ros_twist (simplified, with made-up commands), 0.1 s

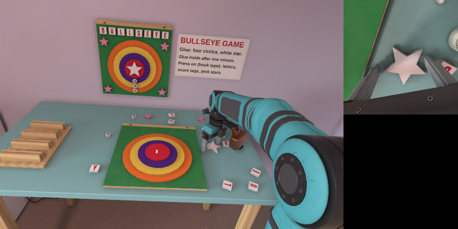R 612 156 14, 0 0 -100, 81 -59 0, 87. Camera -145 188 600, 84 18 -52, 25 -96 8

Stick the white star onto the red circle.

twist: {linear: {x: 0.000, y: 0.000, z: 0.000}, angular: {x: 0.00, y: 0.01, z: 0.04}}
gripper: {position: 0.087}
